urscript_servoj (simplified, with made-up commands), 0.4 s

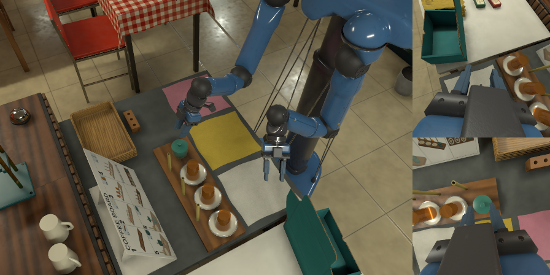R joints -24 26 100 -10 -105 19, 597 -25 976, 39 -1 -92, 0 -100 2, 36. L joints -7 -10 141 -44 -104 46, 395 329 995, 36 64 -68, 87 -49 -1, 45. Torso joints 668. Base. Camera 949 785 2130, -30 -51 -81, -88 47 3
right: servoj([-0.4239, 0.4561, 1.7493, -0.1807, -1.8334, 0.3368])
right: rq_move(157)
left: servoj([-0.1236, -0.1771, 2.4572, -0.7730, -1.8092, 0.8034])
left: rq_move(133)
set_torso([0.668])
set_base([0.000, 0.000, 0.0000])

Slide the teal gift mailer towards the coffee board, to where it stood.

left: servoj([-0.0850, -0.1600, 2.4002, -0.8909, -1.8652, 0.9312])
left: rq_move(141)
set_base([0.000, 0.000, 0.0004])
